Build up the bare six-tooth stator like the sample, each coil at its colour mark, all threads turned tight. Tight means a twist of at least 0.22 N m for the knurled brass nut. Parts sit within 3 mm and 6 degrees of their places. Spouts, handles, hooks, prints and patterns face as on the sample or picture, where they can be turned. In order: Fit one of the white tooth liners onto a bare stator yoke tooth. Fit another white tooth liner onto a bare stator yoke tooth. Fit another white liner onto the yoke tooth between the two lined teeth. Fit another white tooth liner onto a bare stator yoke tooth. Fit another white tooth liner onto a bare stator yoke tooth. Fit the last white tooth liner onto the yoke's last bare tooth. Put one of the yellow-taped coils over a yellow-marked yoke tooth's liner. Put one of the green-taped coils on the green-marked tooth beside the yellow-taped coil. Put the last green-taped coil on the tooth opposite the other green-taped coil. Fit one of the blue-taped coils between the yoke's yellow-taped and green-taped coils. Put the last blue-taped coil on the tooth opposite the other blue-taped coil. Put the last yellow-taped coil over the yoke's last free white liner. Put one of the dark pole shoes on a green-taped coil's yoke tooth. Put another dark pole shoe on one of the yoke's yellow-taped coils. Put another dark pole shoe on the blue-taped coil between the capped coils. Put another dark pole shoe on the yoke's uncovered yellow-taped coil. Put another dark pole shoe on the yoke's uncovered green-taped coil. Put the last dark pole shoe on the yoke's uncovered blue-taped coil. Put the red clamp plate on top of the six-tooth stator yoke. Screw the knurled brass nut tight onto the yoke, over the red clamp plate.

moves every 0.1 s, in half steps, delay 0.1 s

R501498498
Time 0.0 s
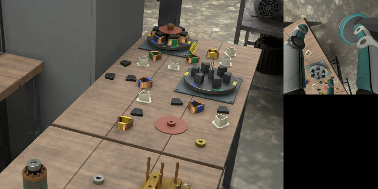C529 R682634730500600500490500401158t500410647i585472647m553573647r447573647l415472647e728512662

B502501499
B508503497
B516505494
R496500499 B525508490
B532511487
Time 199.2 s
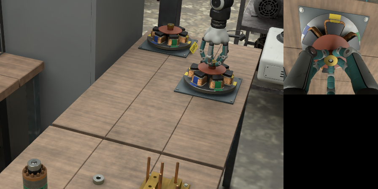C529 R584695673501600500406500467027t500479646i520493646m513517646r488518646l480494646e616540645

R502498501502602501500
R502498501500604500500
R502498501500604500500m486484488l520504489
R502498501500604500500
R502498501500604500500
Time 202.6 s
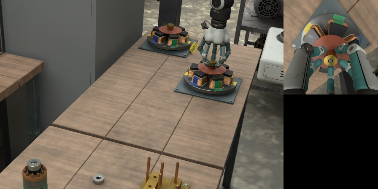C529 R584695674500600500588500453046t500469647i530490647m518525646r481525646l470490647e616540645

R501498498500486500500
R501498498500448500500
R503500500500414500500
R503500500500400500500
R502498501500396500500
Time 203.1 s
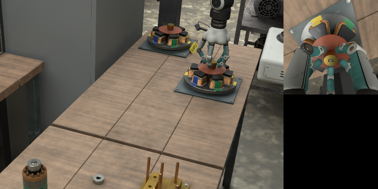C529 R584695673500600500600500497047t500469647i530490647m519525646r481525646l470490647e616540645

R502498501500396500500
R503500500500396500500
R501500498500398500500
R500498500500398500500
R502498501500396500500
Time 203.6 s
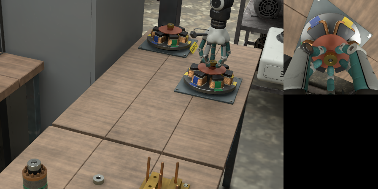C529 R584695673500600500557500582047t500469647i530490647m519525646r481525646l470490647e616540645

R503498500499396502500
R503500500499398502500
R503500500500398500500
R502498501500396500500
R500498500500396500500
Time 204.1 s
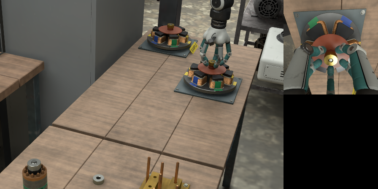C529 R584695673500600500463500593047t500469647i530490647m519525646r481525646l470490647e616540645

R501498498500398500500
R503500500500398500500
R502500501500396500500
R502498501500396500500
R503498500500398500500
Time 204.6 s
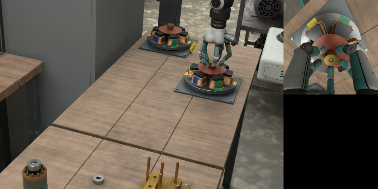C529 R584695674500600500402500521047t500469647i530490647m519525646r481525646l470490647e616540645

R503498500500398500500
R501500498500396500500
R500500500499396502500
R502498501499398502500
R503498500502398501500
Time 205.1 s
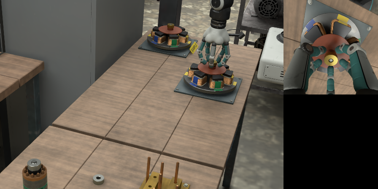C529 R584695674500600499428500430047t500469647i530490647m519525646r481525646l470490647e616540645

R503498500502396501500
R501498498500396500500
R502500501500396500500
R502500501500396500500
R503498500500400500500
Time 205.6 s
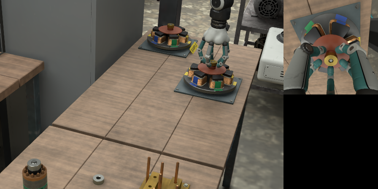C529 R584695674500600500519500402047t500469647i530490647m519525646r481525646l470490647e616540645

R501498498500434500500
R501500498500474500500
hold
R502498501t500501500i499500500m499500500r501500500l501500500
Rt500505500i495502500m497497500r503497500l504501500
Rl505502500
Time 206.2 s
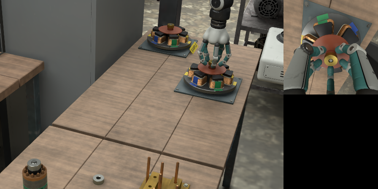C529 R584695673500600500556499417047t500469647i530490647m519525646r481526646l470490647e616540645

Rt500505500i495502500m497496500r503496500
Rt500505500i495502500m497496500r503496500l505502500
Rt500505500i495502500m497496500r503496500l505501500
Rt500505500i495502500m497496500r503496500l505501500
Rt500505500i494502500m499498500r503496500l505502500
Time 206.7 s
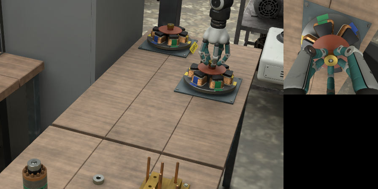C529 R584695674500600500556499417033t500477647i523493647m515520647r485521647l476492647e616540645

Rt500502499i497501499m499498499r501498499l502501499
Rt500507496i489503494m494491495r506491495l510503495
Rt500513493i482505489m489484490r511485490l517505490
Rt500516492i478507487m487482488r513482488l521507488
R503498500502502501500t500515492l520507488
R503498500502536501500
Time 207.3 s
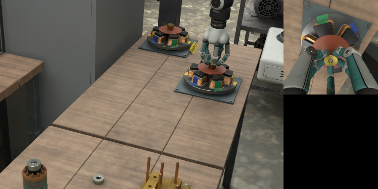C529 R584695674500600500556499417028t500479646i520494647m513518646r487519646l479493646e616540645

R503498500500576500500t500513493i481506489m489484490r512484490l518506490
R503498500499598502500t500510495i485505492m491488493r508487493l514504493
R501498498499604502500t500512494i483506490m489487491r509485491l516504491
R500498500500604500500t500514492i481508488m487485489r511483489l519504489
R500498500500602500500i480508488m486484489r511482489l520505489
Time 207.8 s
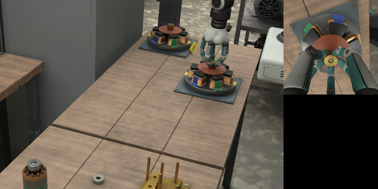C529 R584695673500600500491500400028t500479646i520493647m514518646r487519646l479494646e616540645

R500498500500602500500
R500498500500604500500l519505489
R500498500500604500500
R500498500500604500500
R500498500500604500500
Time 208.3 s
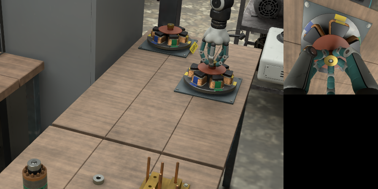C529 R584695673500600500412500452027t500479646i520493647m513518646r487518646l480493646e616540645

R500498503500604500500
R500498503500602500500
R500498503502602501500
R500498503502604501500
R500498503500604500500
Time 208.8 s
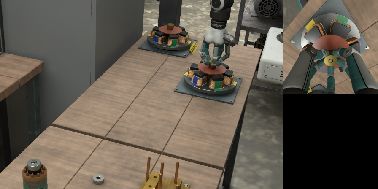C529 R584695673500600500411500546027t500479646i520493647m514518646r487518646l480493646e615540645

R500498503500604500500i480509487m486485489l519505489
R500498503500604500500
R500498503500604500500
R503498503502604501500
R503498503502604501500
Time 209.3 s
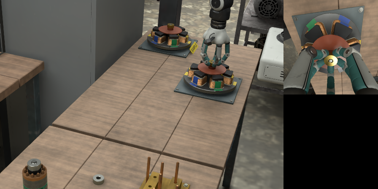C529 R584695673501600499490501600027t500479646i520493646m513518646r487518646l480493646e615540645

R503498503500602500500
R503498503500602500500
R503498503500604500500
R503498503500604500500
R503498503500604500500
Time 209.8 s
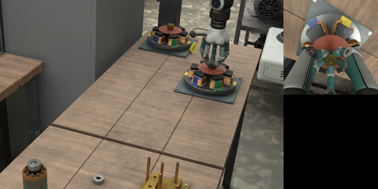C529 R584695673500600500577500563027t500479646i520493646m513518646r487518646l480493646e615540645

R503498503500604500500
R503498500500604500500
R503498500500604500500
R503498500500584500500
R503498500500542500500
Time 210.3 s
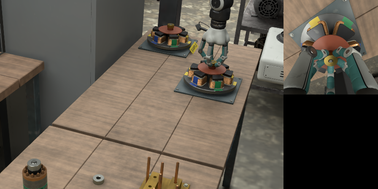C529 R584695673500600499595500470027t500479646i520494646m513518646r487518646l479493646e615540645

Rt500513493i483507490m489487491r510485490l517504491
Rt500510495i486506492m491490493r508488492l514503493
hold
Rm491489493
Rr509488493
hold
R504496498
hold
Rt500511495i485506492m490488493r509487492l515504493
Rt500513493i483507490m489487491r510485490l516505491
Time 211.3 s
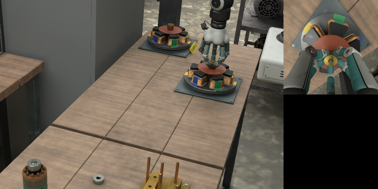C529 R584695673500600500588500453028t500479646i520494646m513518646r486518646l479493646e615540645

Rt500511495i485506492m491488493r509487493l514504493
Rt500504498i494502497m496496497r504495497l506502497
Rt500499500i501500500m500501500r500501500l499500500
Rm500501500
R503498500m500501500r500501500
Rt500500499i500500499m501501500r499501500l500500499
Rt500498500i502500500m502502500r498502500l498499500
Rt500493500i507498500m504505500r496505500l494498500
Rt500491500i508497500m504505500r496506500l492498500
